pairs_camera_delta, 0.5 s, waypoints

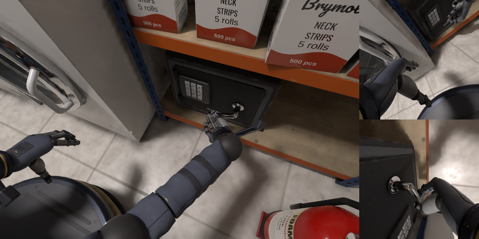R 124 -17 714, -27 -70 66, 39 54 74, 12, tips 15 37 123, 21 63 127, 4 66 127, -12 51 122, -28 53 109. L -326 112 557, 11 45 89, -41 83 -37, 96, tips 15 12 123, 21 -106 124, 4 -106 125, -13 -107 122, -28 -104 102. Camera 855, -11 -45 -89

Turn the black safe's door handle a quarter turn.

R: position x=-10 y=-24 z=-31 rotation rx=+9.7 ry=-18.3 rz=+7.8 grip=-12 thumb thumb_x=+2 thumb_y=+4 thumb_z=-1 index index_x=-1 index_y=-16 index_z=-5 middle middle_x=+0 middle_y=-13 middle_z=-5 ring ring_x=+0 ring_y=+0 ring_z=+0 little little_x=+0 little_y=+0 little_z=+0 | L: position x=-1 y=+0 z=+0 rotation rx=+0.1 ry=+0.1 rz=-0.1
